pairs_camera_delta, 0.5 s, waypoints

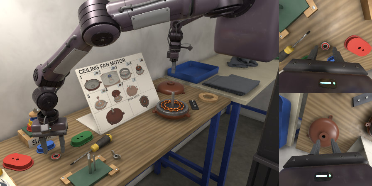R 208 -139 1401, -1 91 41, -22 40 -89, 36. L -312 206 840, -1 91 42, -99 6 -15, 49. Base. Camera 577, 1 -91 -41

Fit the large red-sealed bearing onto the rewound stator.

R: position x=+1 y=+1 z=-1 rotation rx=-0.1 ry=-0.1 rz=+0.2 | L: position x=+0 y=+25 z=+13 rotation rx=-0.6 ry=+0.3 rz=+0.0 | base forward=+0 left=+0 turn_left=+0.0
